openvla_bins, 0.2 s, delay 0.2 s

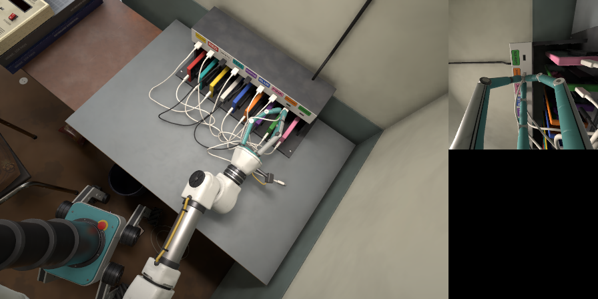R 161 -102 780, 60 -78 15, -42 -16 89, 6, tips 0 -9 199, 9 6 199, -6 5 199. Base. Camera 841, 8 -31 -95

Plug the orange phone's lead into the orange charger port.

129 127 128 128 128 128 0 128 128 128 128 128 128 128 128 128 128 128 128
